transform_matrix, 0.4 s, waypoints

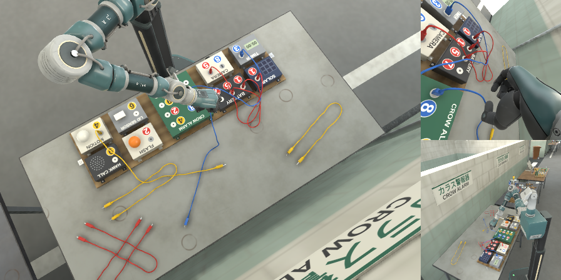R 354 -327 150, 18 -15 -97, 73 68 3, 11, tips 17 28 106, 17 65 107, 7 43 75, -10 40 66, -21 39 60. Base. Camera 512 -670 1187, -9 22 -97, 91 40 0
matrix: -0.660 0.729 0.182 0.354 0.715 0.684 -0.148 -0.327 -0.232 0.032 -0.972 0.150; gripper: 0.011; thumb: 0.017 0.028 0.106; index: 0.017 0.065 0.107; middle: 0.007 0.043 0.075; ring: -0.010 0.040 0.066; little: -0.021 0.039 0.060
base: 0.000 0.000 0.000

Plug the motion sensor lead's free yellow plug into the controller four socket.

matrix: -0.333 0.942 0.044 0.390 0.942 0.334 -0.033 -0.380 -0.046 0.031 -0.998 0.135; gripper: 0.012; middle: 0.007 0.044 0.075; ring: -0.010 0.040 0.067
base: 0.000 -0.001 0.000
